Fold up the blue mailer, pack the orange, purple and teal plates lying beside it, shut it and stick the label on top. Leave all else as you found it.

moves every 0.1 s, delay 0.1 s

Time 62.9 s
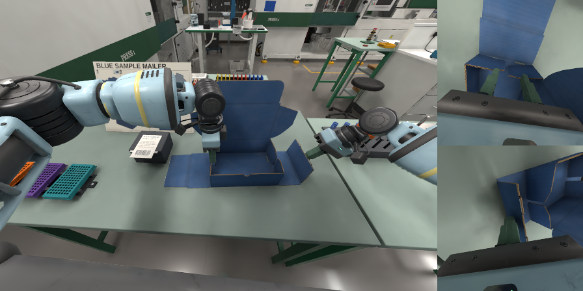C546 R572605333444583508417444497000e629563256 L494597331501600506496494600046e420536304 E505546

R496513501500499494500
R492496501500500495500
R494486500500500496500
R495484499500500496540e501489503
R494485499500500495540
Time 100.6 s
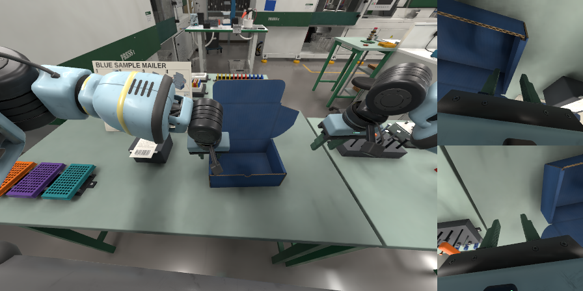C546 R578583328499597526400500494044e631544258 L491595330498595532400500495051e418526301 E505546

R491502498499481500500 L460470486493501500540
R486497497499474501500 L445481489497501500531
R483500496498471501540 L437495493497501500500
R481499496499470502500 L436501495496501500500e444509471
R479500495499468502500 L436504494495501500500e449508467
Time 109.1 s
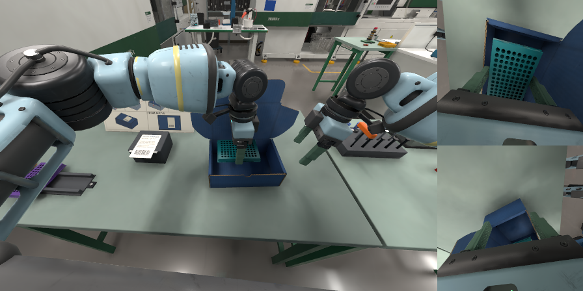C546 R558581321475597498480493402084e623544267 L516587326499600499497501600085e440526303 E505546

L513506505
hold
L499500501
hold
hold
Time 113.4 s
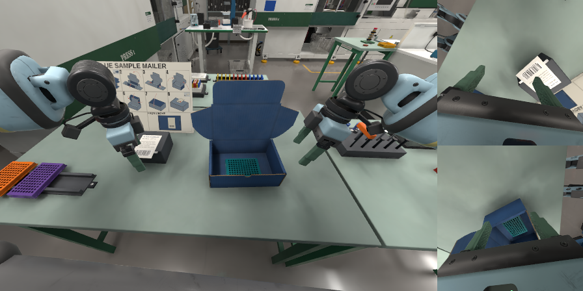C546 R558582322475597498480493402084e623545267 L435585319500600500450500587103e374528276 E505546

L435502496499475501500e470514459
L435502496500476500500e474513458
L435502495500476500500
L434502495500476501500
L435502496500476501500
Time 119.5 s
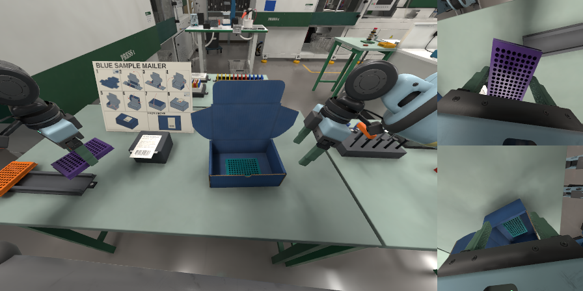C546 R558582321475597498480493402084e623544267 L403583317500600500413500550085e358538252 E505546

L565501504500525500500e524490541
L565501504500525500500e529491542
L566501504500524499500e533492542
L565500504500524499500e537493541
L565500504500524499500e542493539
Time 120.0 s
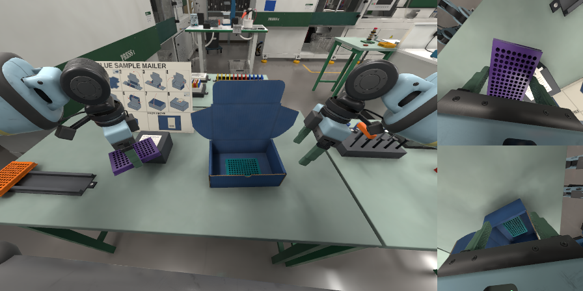C546 R558582321475597498480493402084e623544267 L439584320499600500445500584085e373533275 E505546

L564501505500523499500e547495537
L564501506501521499500e551496534
L564501505501520500500e553497530
L565501505500519500500e555499526
L564502505500517499500e559501522
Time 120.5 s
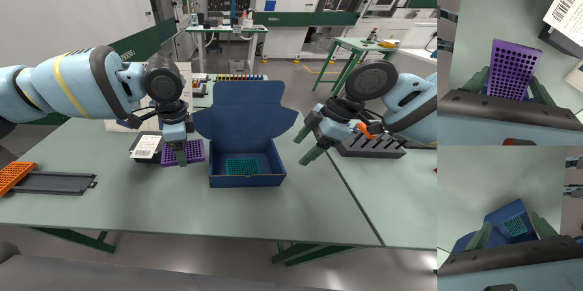C546 R558582322475597498480493402084e623544267 L475585322499600500484500599085e399530295 E505546

L564502506501510499500e558500516
L564502506
L563505507
L558507508
L544509507
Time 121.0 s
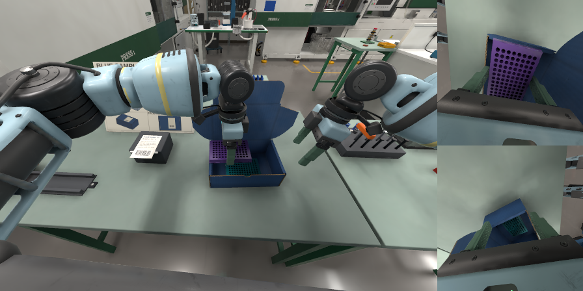C546 R558582322475597498480493402084e623545267 L510587326499600500497500600085e432532304 E505546

L528510507e531504498
L513507505
hold
hold
hold
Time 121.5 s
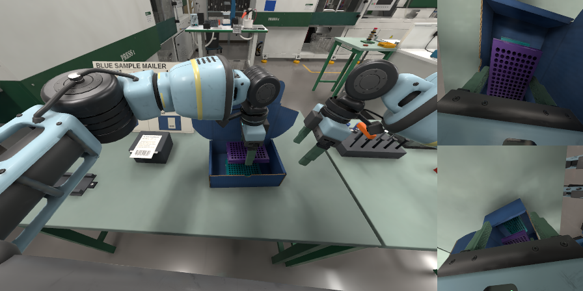C546 R558582322475597498480493402084e623544267 L521590328500600500497500600085e447534303 E505546

L500512501
L500524501
L501535501
L501539500
L500535500e504517501
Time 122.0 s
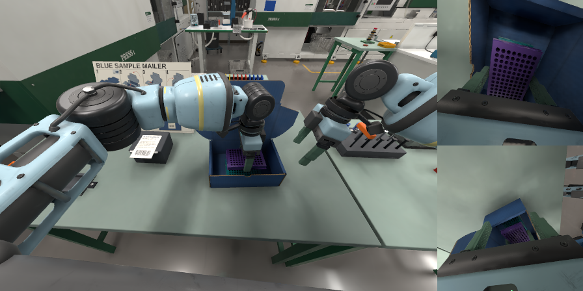C546 R558582322475597498480493402084e623544267 L521602328500600500496500600085e448539304 E505546

L500525500500500500500e502510500
L500512500
hold
L500501500
hold
L500501500500500500513
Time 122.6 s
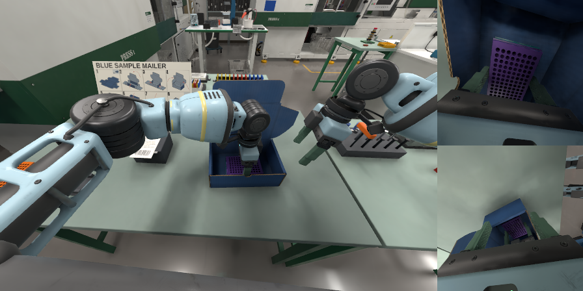C546 R558582321475597498480493402084e623544267 L521610329500600500496500600085e449544304 E505546

hold
hold
hold
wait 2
L500497500
L500485500
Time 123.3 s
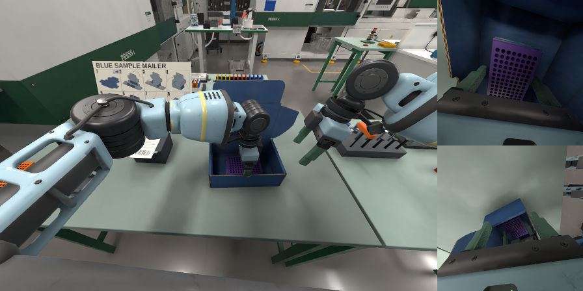C546 R558582321475597498480493402084e623544267 L521610328500600500497500600098e449544304 E505546

L500469500
L498451500
L493443499e493469499
L472454497e471472500
L450473494e449484501
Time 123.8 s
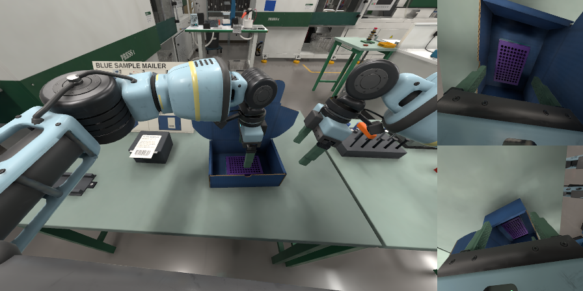C546 R558582321475597498480493402084e623544267 L518588328500600501497499600098e446534304 E505546

L436489493499500500500e436492498
L431498493e432498493
L431501493e434502488
L431502492e435502482
L430502492500498500500e436504476
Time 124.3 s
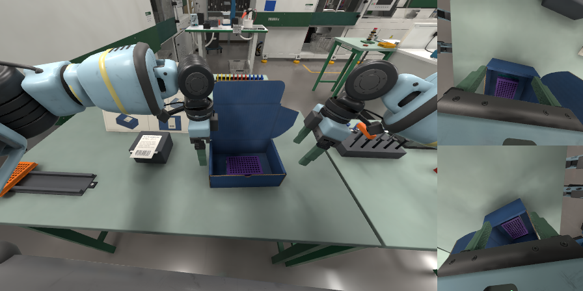C546 R558582322475597498480493402084e623544267 L484584324500600500496500600098e413530301 E505546

L430502493499494500500e439505471
L430502494499489501500e444506467
L431503494499485501505e448506463
L432502496500482501500e453505460
L432502497500480501500e457507458
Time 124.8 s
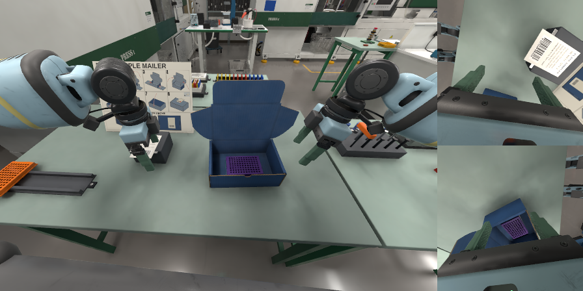C546 R558582321475597498480493402084e623544267 L445584320500600500478500597103e381532283 E505546

L431502497500479501500e463509457
L431502497499479500500e468510457
L432501497500478500500e474509458
L432502497500477501500e478509460
L431502497500477501500e483508464
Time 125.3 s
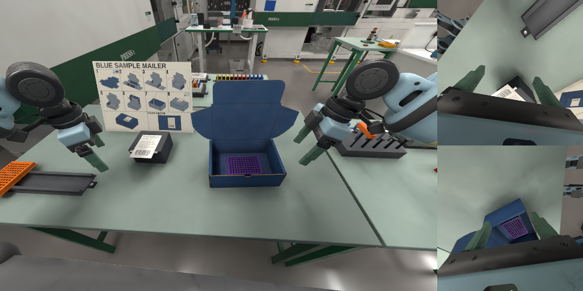C546 R558582321475597498480493402084e624544267 L408585319500600500440500580103e361537259 E505546

L431502497500477501500
L432502497500477501500
L432502497500478501500
L432501497500478500500
L431502497500478500500
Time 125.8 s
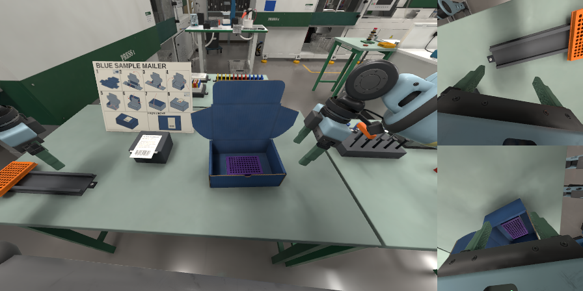C546 R558582322475597498480493402084e623544267 L370586317500600500412500548103e355541242 E505546

L431502498500480501500
L432502498500481501500
L433501498500482501500
L437501498500484501500
L450502499500489501500
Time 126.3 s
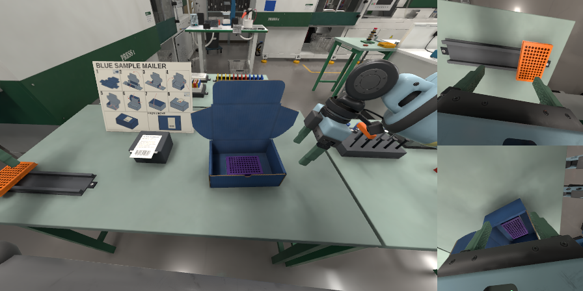C546 R558582322475597498480493402084e623544267 L333587314501600499401501512103e354542240 E505546

L465501500501495501500
Re500500501 L482500501e503495508
L495500502500500502500
hold
hold
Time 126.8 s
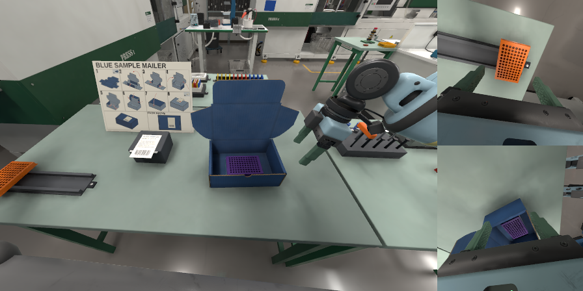C546 R558581321475597498480493402084e623544267 L320587314500600500400500504103e356540246 E505546

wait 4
L500500501
hold
hold
hold
L499512500
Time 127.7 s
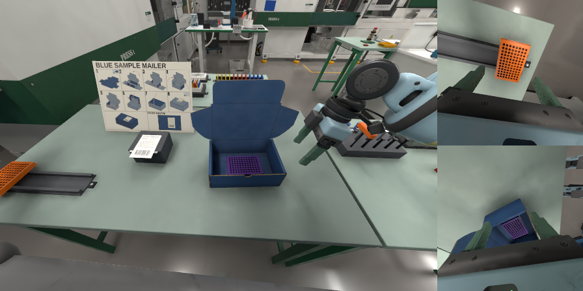C546 R558582321475597498480493402084e623544267 L320587314499600500400499505103e356540246 E505546

L498526501
L498537501
L499541502
L499536501
L499526500
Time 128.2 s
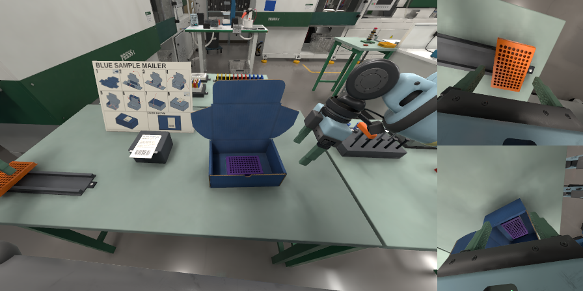C546 R558582321475597498480493402084e624544267 L319602315500600500400500505103e356543247 E505546

L500514500
hold
L500500500
L500499500500500500496
hold
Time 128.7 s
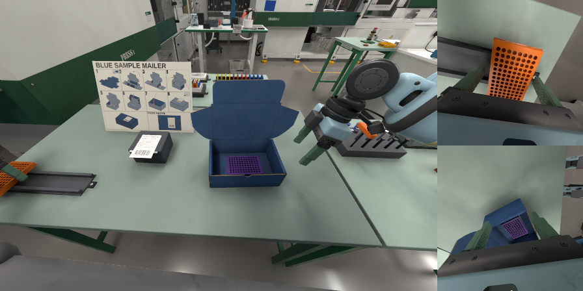C546 R558581321475597498480493402084e623544267 L319609315500600500400500505103e356545248 E505546

L500500500500500500496
L500500500500500500496
L500500500500500500496
L500500500500500500496
L500500500500500500496
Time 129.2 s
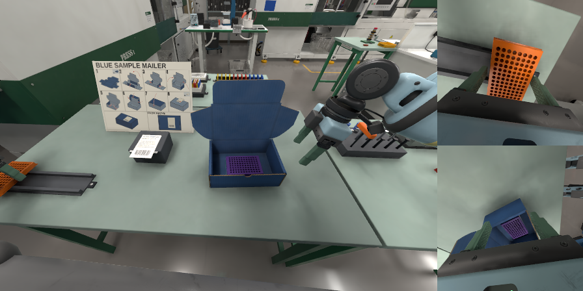C546 R558582321475597498480493402084e623544267 L319609315500600500400500505093e356545248 E505546

L500500500500500500496
L500500500500500500496
L500500500500500500496
hold
L500500500500500500496
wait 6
L500485500
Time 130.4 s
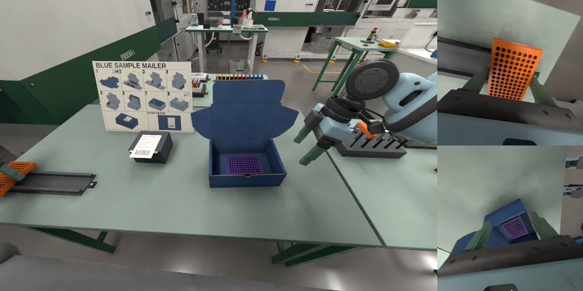C546 R558582321475597498480493402084e623544267 L319609315500600500400500505085e356545248 E505546

L501468500
L505452500
L512444501
L531455502
L551474502499501499500
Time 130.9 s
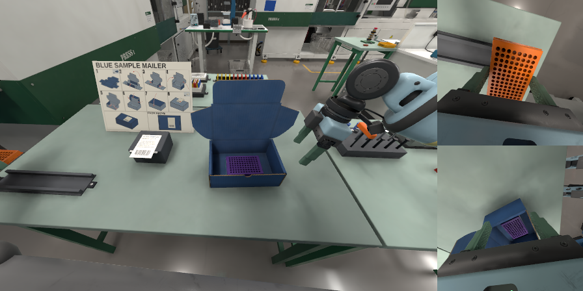C546 R558581321475597498480493402084e623544267 L321590315499600500400499505085e356541245 E505546

L563489502499505499500
L568497503500510499500
L570501503500515499500
L571502503499518499500
L571502503499519499500e502496510
